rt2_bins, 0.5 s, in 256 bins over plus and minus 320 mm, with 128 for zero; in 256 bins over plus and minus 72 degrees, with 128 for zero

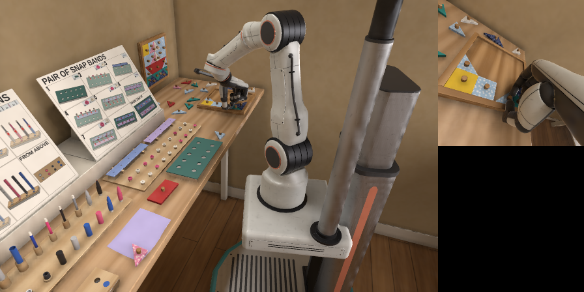R 283 -503 19, -2 -4 -100, -46 -89 5, 2, tips 24 49 154, 25 84 157, 9 62 98, -14 58 88, -31 57 79. Base. Camera 179 801 640, 10 -84 -54, -99 -12 0

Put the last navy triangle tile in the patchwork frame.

0 128 127 138 128 128 125 248 128 128 128 128 128 128 128 128 129 128 128 129 128 128 129 128 128 128
